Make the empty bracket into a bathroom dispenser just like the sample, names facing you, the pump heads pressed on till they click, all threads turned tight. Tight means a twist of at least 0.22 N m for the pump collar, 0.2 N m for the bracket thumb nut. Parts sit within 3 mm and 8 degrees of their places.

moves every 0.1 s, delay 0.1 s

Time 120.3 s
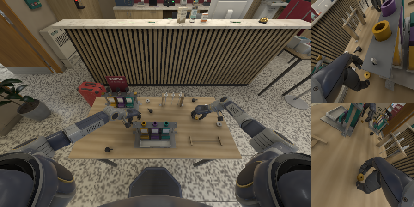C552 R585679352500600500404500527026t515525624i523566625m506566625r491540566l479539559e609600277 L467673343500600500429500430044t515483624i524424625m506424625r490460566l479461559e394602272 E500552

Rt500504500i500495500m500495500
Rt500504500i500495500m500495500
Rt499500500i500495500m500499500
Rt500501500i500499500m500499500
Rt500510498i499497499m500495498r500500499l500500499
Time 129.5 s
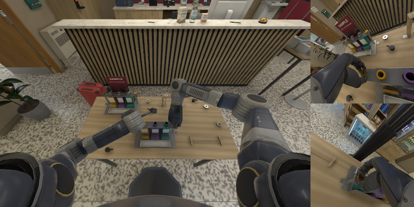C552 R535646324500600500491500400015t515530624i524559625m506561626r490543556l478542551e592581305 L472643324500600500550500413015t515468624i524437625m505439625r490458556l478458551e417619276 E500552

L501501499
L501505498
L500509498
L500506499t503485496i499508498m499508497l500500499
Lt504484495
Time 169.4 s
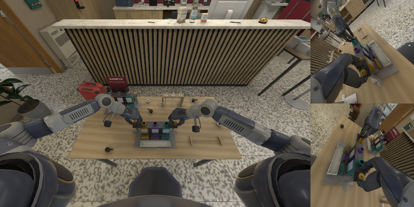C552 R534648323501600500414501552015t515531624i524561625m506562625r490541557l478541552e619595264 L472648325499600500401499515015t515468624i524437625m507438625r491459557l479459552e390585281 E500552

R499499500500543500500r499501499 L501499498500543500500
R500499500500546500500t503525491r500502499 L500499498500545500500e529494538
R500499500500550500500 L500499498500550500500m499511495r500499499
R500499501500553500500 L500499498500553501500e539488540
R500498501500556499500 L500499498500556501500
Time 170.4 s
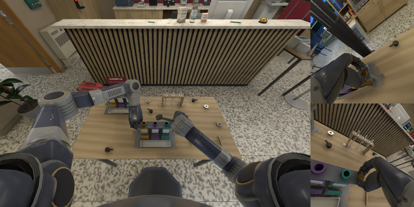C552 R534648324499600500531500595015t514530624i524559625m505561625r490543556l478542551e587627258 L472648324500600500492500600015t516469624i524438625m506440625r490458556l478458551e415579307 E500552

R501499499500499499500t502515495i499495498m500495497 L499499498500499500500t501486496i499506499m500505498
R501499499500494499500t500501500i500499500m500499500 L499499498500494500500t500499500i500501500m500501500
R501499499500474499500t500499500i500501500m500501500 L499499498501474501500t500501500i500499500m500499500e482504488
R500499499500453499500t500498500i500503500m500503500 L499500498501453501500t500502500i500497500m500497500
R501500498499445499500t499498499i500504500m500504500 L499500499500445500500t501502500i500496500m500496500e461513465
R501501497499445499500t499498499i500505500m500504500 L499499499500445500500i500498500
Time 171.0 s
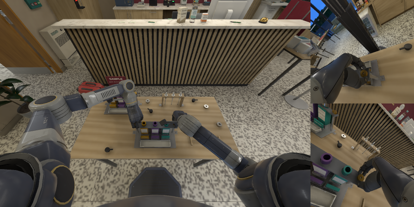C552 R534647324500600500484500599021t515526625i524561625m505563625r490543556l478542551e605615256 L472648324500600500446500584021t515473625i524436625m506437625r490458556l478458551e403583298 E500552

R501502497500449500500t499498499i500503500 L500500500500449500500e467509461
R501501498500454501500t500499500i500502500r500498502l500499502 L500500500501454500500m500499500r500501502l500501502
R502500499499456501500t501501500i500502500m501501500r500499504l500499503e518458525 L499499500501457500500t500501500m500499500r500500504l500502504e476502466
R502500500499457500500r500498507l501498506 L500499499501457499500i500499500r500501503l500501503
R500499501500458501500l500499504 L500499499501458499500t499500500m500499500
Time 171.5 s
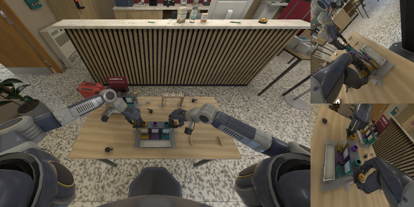C552 R534648324501600500412501548026t514525624i524566625m506567625r490542559l478541553e619591267 L472648325499600500400499509024t516473625i524434625m506434625r490458559l478460554e388585278 E500552

R500499500500459501500r500500504 L500500498500459500500r500500502l500500502
R500499499500460501500r500500502l500500502 L500500498500460500500r500500502e495511477
R500499499500460500500r500500502 L500499498500461500500m501499500
R500500499500460500500r500500502 L500500499500460500500r500500502l501500502e508535478
R500500499500457500500r500500502l500500501 L500500500500457500500r500500502
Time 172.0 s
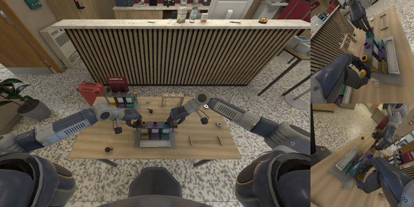C552 R534648324500600500404500472026t514526624i524566625m506567625r490541564l478540558e612589283 L472648324499600500422499438025t515473625i524433625m506433625r490459561l478460556e386594265 E500552

R500500500500454500500r500499501e472489539 L500499500501454500500r500500502
R500500500500450500500r500499501l501500501 L500499500501449501500r500500502l500500502
R500500499501445500500e461486539 L500500500500445501500r500500502
R500500499501446500500 L500500500500445501500
R501499500500450499500l500499501e464486527 L499500499500448501500r500501501l500501501
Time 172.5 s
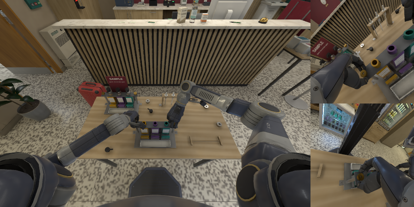C552 R534648324499600500467500406026t514526624i524567625m506567625r490540566l479540559e594583303 L472647325501600500505500400025t515473625i524433625m507433625r490459565l478460559e411622261 E500552

R501499499500461499500 L499501497499460501500r500501501
R500499499500480500500 L500502496499480501500
Ll501500500
hold
hold
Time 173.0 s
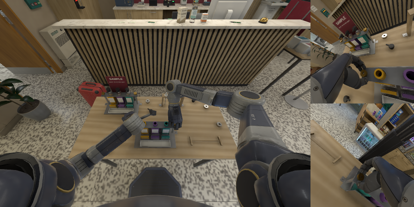C552 R534647324499600499512499401026t514526624i524566625m506567625r490540566l479539560e587580308 L472648324501600500550500413025t515473625i524433625m507433625r490460566l479461560e423628264 E500552

R500500499501501499500t501504500i500497500m500495500 Lt500494500i499504500m500505500
R500500499501502500500 L499500499500502501500
R500500499500503500500t500504500i500497500m500495500 L499500499500503500500t500494500i500504500m500505500
Rt500499501i500497501m500499500 L500499499500502500500t500500499i500499500m500505500
R500499499500502500500t500499500i500497500 L500500499500502500500t501491497i500503499m499503498
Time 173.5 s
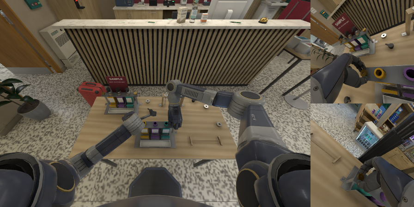C552 R534648324500600500509500400020t515528624i524563625m506563626r490540566l479539560e587580307 L472648324500600500547500412019t515471625i524436625m507437626r490460566l479461560e422627264 E500552

R500499499500506500500i500496500 L500500500500506500500t502478493i498509497m499509496r500500498l500500498
R500500499500521500500t500502500i500498500e513503492 L500499500500523500500t503468487i498514495m499513493r500500497e473489495
R500500499500538500500t501513497i499494498m500493497r500500498l500500499 L500499500500541500500t503473490i498511496m500511495l501500497
R499500499500547500500t502519495i498492497m500490496r500500497l501500497e532512475 L500499500500551500500t504471489i499512496m500512495r500500497e441463490
R499500500500551501500t502518494i498492497 L500499499500555500500t504468486i498514495m499513494r500500497l501500498
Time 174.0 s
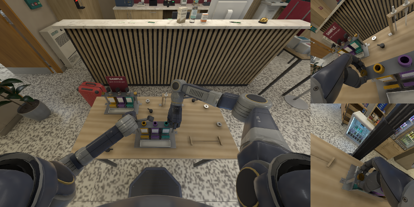C552 R535648324500600500468500405017t515530624i524560625m506563625r490540565l478539559e597584301 L472648325499600500505500400016t515469624i523438625m506439624r490460563l479461557e405618261 E500552

R500499500500550501500t502521493i498491497m499490496r500500497l501501497e534512466 L500500499500554499500t504466485i498515495m499514494l500500498
R500499499500545500500t502523492i498489496m499489495r500500497l501501497 L501500498500549499500r500500497l500500498
R500499499500541500500e525508467 L501500498500545499500l500500498
R500499500501539500500r500500497l500500498 L501500498500542499500t504468486m499514493r500499497l500499498e483450525
R499499500501538500500l500500498 L500500499500540499500e494466524
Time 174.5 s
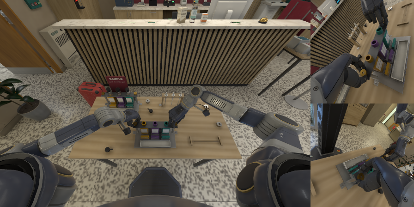C552 R535648324500600500407500464015t515531624i525560625m505562625r490540561l479540555e613589282 L472648324499600500422499437015t514468624i524437625m506438625r490460559l479460554e385589268 E500552

R500499500500538501500t502524490i497488495m500489495r500501497l500500498 L500499499499540499500
R500499500500539501500t503528489i497486495m500487495l500501498 L501499499500542500500r499499498l500499498
R500499499500540500500t502523491i497488495m500489495r500501498e509507472 L501499499500544499500
R499499499500541500500t502521492i497489496m500490496r499501498l500501499e503516473 L501499498500545499500
R499499499500542500500t503525490i497487495m500488494l500501499 L501499498500546500500i497517494r500498499l500499499
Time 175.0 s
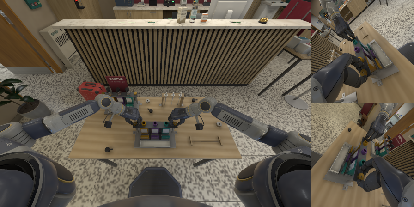C552 R535648324500600500407500537014t515531624i525560625m506562625r491541557l479541552e619594265 L472648325500600500401500512015t515468624i524437625m505439625r490458556l478459551e391585282 E500552

R500499499500543500500t503529488i497486495m500487494r499501499e488533477 L501499498500547500500
R500499499500546500500t504532486i497485494m500486493r500502499 L501499498500549500500
R500498500500547500500 L500499497500552501500e537490540
R500498500501531499500 L500500497500555501500e541486539
R500498500501512499500t506532486 L500500497500554501500
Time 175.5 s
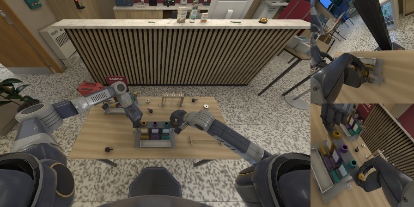C552 R534648324499600500464500593014t513531624i525559625m507562625r490543556l478542551e608613255 L472648324500600500451500587015t515468624i523437625m505439624r490457556l478458551e409581302 E500552

L500499498500536501500
hold
Lt500467485m501511494
hold
R501498500500502499500t508532486 Lt499473489i499514495m500509496
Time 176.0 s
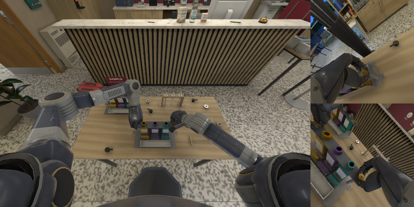C552 R534648324499600500468499595014t513531624i525558625m507561625r490543556l478541551e607614255 L472648324500600500491500600015t517468624i523437625m506440624r490457556l478458551e415580307 E500552

R500499500500518499500 Lt500489497i500505498m499504498
R500499500500536499500 L498499497500496500500t500501500i500499500m499500500e497498499
R500498500500546500500e449534509 L498500497500479500500t500502500i499498500m499498500e485502490
R501498500499546500500 L498500498501459501500t500502500i499496501m499497500
R501499499499530499500t509533485m498485493 L498500499501449501500t501501499i500495500m500496500e463511469
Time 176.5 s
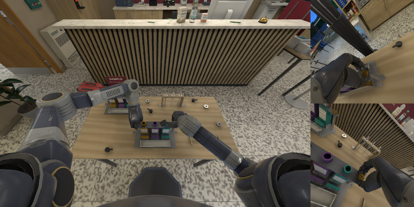C552 R534648324498600500522500598014t511531624i525558624m507562625r490543556l478542551e587627257 L472648324500600500470500595021t515473625i523436625m505439624r490457556l478458551e408581303 E500552

R501499499500512498500 L498500499500447500500i500499500m500497500
Rt513532486 L499500499501447500500e464509460
L501500500501447500500i500501500
L500499500501447500500t500502500r500501501l500500501e471504458
L500500499501448499500t500501500r500501502l500501501
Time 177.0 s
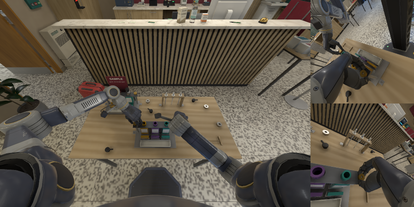C552 R534648324499600501539500592013t511531624i525558624m505562625r490543556l478541551e584629258 L472648324499600500404499526024t517473624i523434625m505435624r490457556l478458551e390585282 E500552

Rt513532485 L500500499501452499500e481494469
L500500499500457500500l500501501e489505473
L501500498500459500500r500500501e501533468
L501500499500458500500l501500501e509545468
L500500500500457500500m501500500
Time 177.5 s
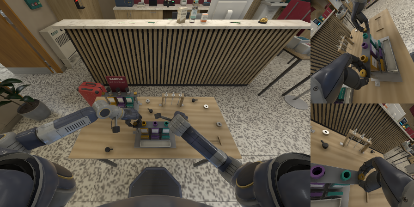C552 R534648324499600501539500592013t512531624i525558624m505562625r490543556l478541551e584629259 L472648324500600499417500444025t517474624i523435625m505434625r490458558l478459552e387596265 E500552

Rt513532485i496486494 L500500500501454500500i500498500
L500499500501450501500i500499500
L500499500500448501500
L500500500500450501500t499500500m500499500r500502503l500501502
L500500499500468501500r500501505
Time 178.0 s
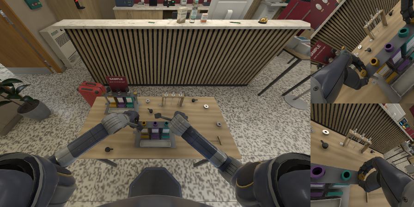C552 R534648324499600501539500592014t513531624i524559625m504561625r490543556l478541551e584629259 L472648325501600500494500400025t517474624i523433625m506435625r490458558l478459553e409622258 E500552

L500501497500488501500t499499500i501500500r500500504l501502503
L499501498t499499500r500500503l501502503
Lr500500502l501502503
Rt511527490i497488495m501489495 Lt499498500i500502500m500502500r500501503l500500504
Rt504511497i499495498m501496498 L500500499499501501500t499496500i500504500m500504500
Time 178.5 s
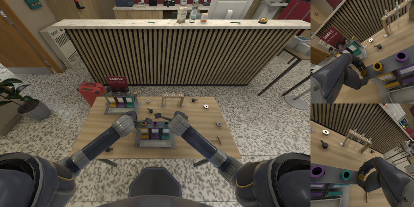C552 R534648324499600501539500592014t513531624i524559625m504561625r490543556l478542551e584629259 L472648325500600501514501401025t515473624i524433625m506434625r490459564l479462557e412624259 E500552

R501498499499499500500t500499500i500501500m500501500 L500500500500502500500
R501499499499498499500t500498500i500502500m499502500 L500500500500503500500t500496500i500504500m500504500
R501499499500495499500t501498500i500503500m499503500 Lt500501500i500505500m501504500
R500499499500478499500t501498499i500504500m499504500e525489496 L500500499500502500500i499500500
R500500499500460500500t501496499i500507500m501505500r500499502l501498502 L500500498500502500500t501489497i499505498m500503498r500500499l500500499
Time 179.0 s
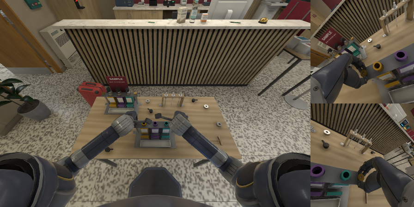C552 R534647324500600501531500595021t513527624i525561625m504564625r490543556l478541551e589626258 L472648325500600500510500401019t515472624i524437626m506439625r490460566l479461560e412623259 E500552

R502501498499450500500t502497500i499506500r500498506l500498505 L501500498500513500500t503475492i498510496m499508496r500500497l500500497
R501501496499446500500m502502500r500499505l501498505 L501499499500530500500t503470489i498514495m499511495l501500497
R500501496500447500500t501500501i499502501r500499503l500499503 L500499499500538500500t502477492i498512496m500509496r500500497
R500501498500451500500t500501500r500498503l500500502 L500499499500537500500t501477492i498512496m500509496r500500497l501499497e463464504
R501500500499454501500r500498503l500500502 L501499499500533499500t500477491i498513496
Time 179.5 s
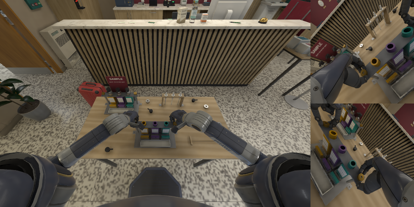C552 R534648324501600500441500581030t515524624i524569625m506568625r490541561l479539556e615603260 L472648325499600500466500406015t518468624i524437625m506440624r490460562l479461557e396610259 E500552

R502499500499456501500t500501500r500499503 L501499499500521499500t498475490i498515495m500510495r500500497
R502499500500457501500r500500502l501500502e503475526 Lt498472488i498516494m500511495r500500497l500500498
R501500499500455501500 Lt497470487i497518494m500511495l500500498
R500500499500451501500r500501501 Lt496470487r500499498l500500498
R500500499500448500500r500501501l500500501 Ll500499498
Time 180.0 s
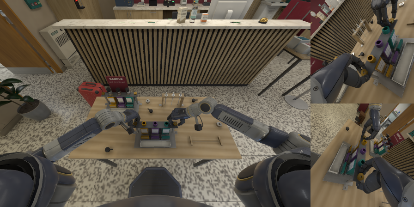C552 R535648324500600500400500508029t515525624i523569626m506568625r490539565l479539559e616590275 L471648325500600500444500417014t520468624i524437625m506441624r491460558l479460553e392605260 E500552

R500500499500445500500e473492546 Lr499499498
R499500498500446500500m500503501
R499499499500466500500 Lt495470486i497517493r499499499l500499499
R500499499m500501500
hold
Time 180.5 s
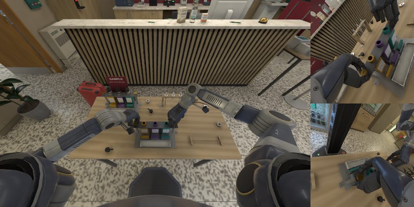C552 R534648324500600500425499433029t515525624i523569626m506569625r490540566l479539560e606587291 L472648324500600500444500417014t519468624i524437625m506441624r490458556l478459551e392605259 E500552

Lt494470487r500498499
hold
hold
Rt500505500i500494500m500496500 L502500498500518500500t494470487
R501500499500502500500 L501500498500533500500
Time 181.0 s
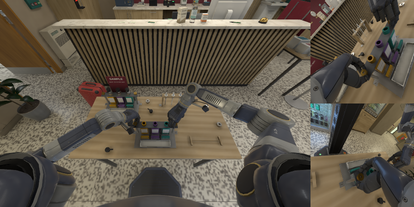C552 R534648324500600500425500434029t515525624i523569626m506569625r490540566l479539560e606587292 L472648324500600500441500419014t516468624i524438625m506440624r490457556l478458551e390601261 E500552

Ri500494499m500496500 L501499499500524500500
R500499499501502500500t500504500i500493499m500495500
R500499498501503500500t500499500i500498500 Lt494470487i498517494
R501499499500505500500i500499500m500495500
R501500499500517500500t501507498i499496499m500498499e510502488
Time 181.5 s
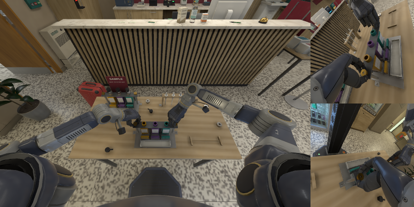C552 R534648324500600500422500437020t515528625i524563626m506563625r490540566l479539560e607588290 L472648324500600500421500438014t517468624i524438625m506440624r490457556l478458551e387594265 E500552

R501500499500531500500t502519495i498490497m500493497r500500498l500500498
R501499499500536501500t503527491i498486495m500489495r500500497l501500497e520505471
R501499499500535501500t504524492m500490495
R500499499500522501500t506523492m499489495r500500497l501501497 L501499498500501500500
Rt509526491i497486495m498487494r500500497
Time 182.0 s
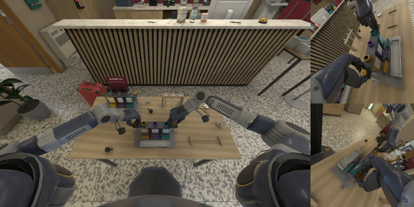C552 R534648324500600500401500487014t510532624i525560625m507562625r490540563l479539557e615590277 L472648325500600500421500438014t516468624i525438625m506440624r490457556l478458551e386594265 E500552

Rt511529488i496485494m498485493l500500498 Lt495470486i497515494
Rt512532486i496484493m499484492r500500497l500500498
R500499499501503500500t513532486l500500498 L501499498500503500500
R500499499500518499500i497483493r500501497l500501498 L501500498500518500500
R500499499500530500500l500501498e510498482 L501500498500531500500
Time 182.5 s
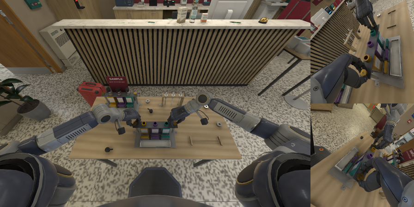C552 R534648324500600500400500495013t509532624i524560625m505561625r491540559l479540553e617590274 L472648324500600500418500443014t515468624i525438625m506440624r490457556l478458551e386591267 E500552

R500498498500522501500 L501499498500523500500
Rt515531486i494482493m500489495r499501499
R499498497500502500500 Lt505473489i496520493m500511495
Rt517531486r499501499l500501499 Lt515481493i496518494m499511495
Lt514486495
